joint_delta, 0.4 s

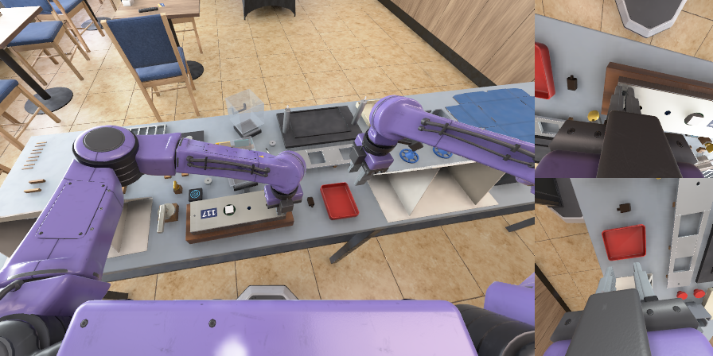R joints 107 64 71 117 -54 -101 -18, 447 -254 186, 0 0 -100, 98 19 0, 34. L joints 89 13 75 102 -68 -90 -51, 387 -43 86, 0 0 -100, -21 98 0, 8. Torso joints 838. Base. Head 0 57. Camera 120 0 681, 54 0 -84, 0 -100 0

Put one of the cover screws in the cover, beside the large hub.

R498501499501496503499500 L463505530496483465157514 T502 B500500500 E500500
